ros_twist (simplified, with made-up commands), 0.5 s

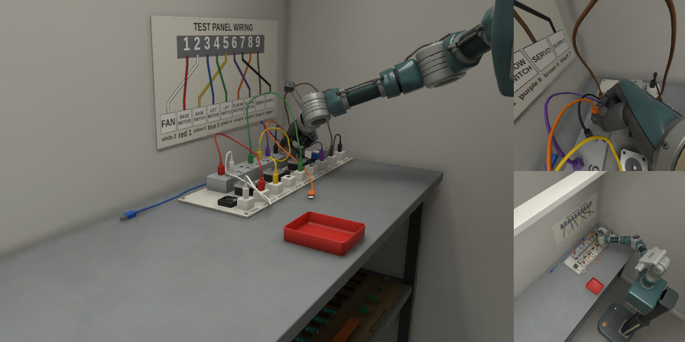R 710 -418 69, 70 -1 -71, -1 -100 0, 3, tips 16 35 124, 15 61 125, 7 45 63, -10 43 56, -22 42 51. Base. Camera 13 854 399, 51 -81 -28, -85 -53 1

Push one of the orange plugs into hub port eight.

twist: {linear: {x: -0.001, y: 0.001, z: -0.011}, angular: {x: -0.01, y: 0.01, z: 0.01}}
gripper: {position: 0.000}
thumb: {thumb_x: 0.002, thumb_y: 0.017, thumb_z: -0.008}
index: {index_x: 0.003, index_y: -0.016, index_z: -0.008}
middle: {middle_x: 0.000, middle_y: 0.000, middle_z: 0.000}
ring: {ring_x: 0.000, ring_y: 0.000, ring_z: 0.000}
little: {little_x: 0.000, little_y: 0.000, little_z: 0.000}
cmd_vel: {linear: {x: 0.000, y: 0.000}, angular: {z: 0.000}}
